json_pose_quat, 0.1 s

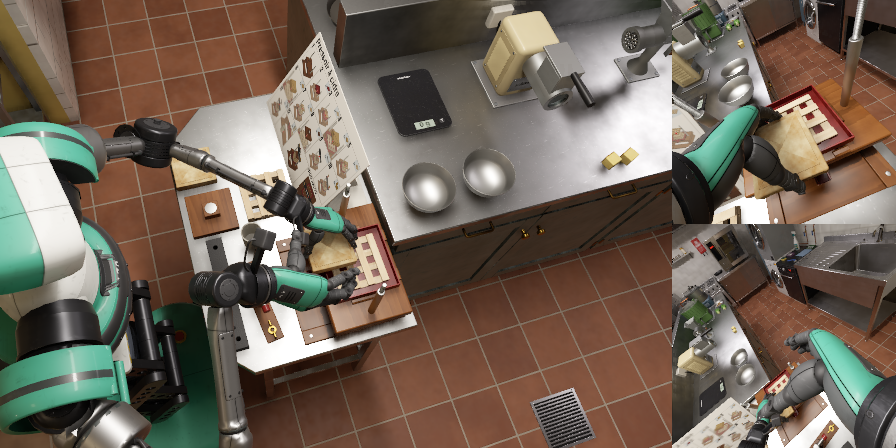R 451 -114 535, 55 62 -56, 65 -74 -18, 96, tips 15 -12 123, 21 106 124, 4 106 125, -13 107 122, -28 104 102. L 538 35 153, -1 -29 -96, -100 1 1, 96, tips 14 12 123, 21 -108 123, 4 -108 124, -13 -108 121, -29 -105 102. Base. Camera 287 -432 1424, 20 37 -90, 95 -30 9
{"right": {"position": [0.451, -0.114, 0.535], "rotation": [0.238, -0.840, -0.271, -0.406], "gripper": 0.096, "thumb": [0.015, -0.012, 0.123], "index": [0.021, 0.106, 0.124], "middle": [0.004, 0.106, 0.125], "ring": [-0.013, 0.107, 0.122], "little": [-0.028, 0.104, 0.102]}, "left": {"position": [0.538, 0.035, 0.153], "rotation": [0.108, 0.696, -0.702, 0.102], "gripper": 0.096, "thumb": [0.014, 0.012, 0.123], "index": [0.021, -0.108, 0.123], "middle": [0.004, -0.108, 0.124], "ring": [-0.013, -0.108, 0.121], "little": [-0.029, -0.105, 0.102]}, "base": [0.000, 0.000, 0.000]}

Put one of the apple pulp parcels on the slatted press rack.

{"right": {"rotation": [0.238, -0.839, -0.272, -0.406]}, "left": {"position": [0.574, 0.009, 0.146], "rotation": [0.108, 0.696, -0.702, 0.106], "gripper": 0.090, "thumb": [0.013, -0.020, 0.126], "index": [0.021, -0.094, 0.127], "middle": [0.004, -0.099, 0.126], "ring": [-0.012, -0.101, 0.123], "little": [-0.029, -0.103, 0.103]}}
